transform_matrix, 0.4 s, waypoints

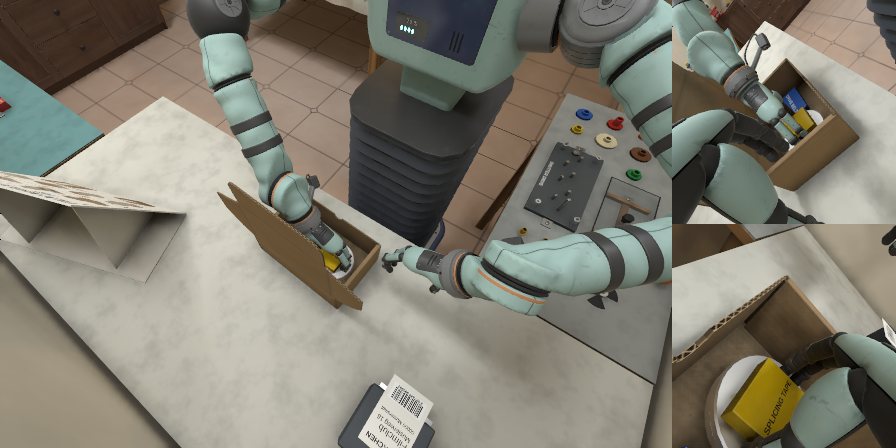R 441 28 39, 0 0 -100, 4 100 0, 62, tips 13 2 105, 18 77 106, 3 77 106. L 433 203 162, 0 -1 -100, -5 100 -1, 66, tips 13 0 104, 18 -78 105, 3 -79 105. Base. Camera 660 216 684, -39 -31 -87, -59 80 -2
right matrix: -0.999 0.044 -0.004 0.441 0.044 0.999 -0.004 0.028 0.004 -0.004 -1.000 0.039; gripper: 0.062; thumb: 0.013 0.002 0.105; index: 0.018 0.077 0.106; middle: 0.003 0.077 0.106
left matrix: -0.999 -0.047 0.002 0.433 -0.047 0.999 -0.006 0.203 -0.002 -0.006 -1.000 0.162; gripper: 0.066; thumb: 0.013 0.000 0.104; index: 0.018 -0.078 0.105; middle: 0.003 -0.079 0.105
base: 0.000 0.000 0.000

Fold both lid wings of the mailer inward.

right matrix: -0.999 0.046 -0.004 0.441 0.046 0.999 -0.004 0.028 0.004 -0.004 -1.000 0.056; gripper: 0.068; thumb: 0.013 -0.001 0.105; index: 0.018 0.079 0.105; middle: 0.004 0.080 0.106
left matrix: -1.000 -0.003 0.012 0.439 -0.003 0.999 -0.053 0.196 -0.012 -0.053 -0.999 0.171; gripper: 0.061; thumb: 0.013 -0.005 0.104; index: 0.018 -0.074 0.105; middle: 0.003 -0.075 0.105
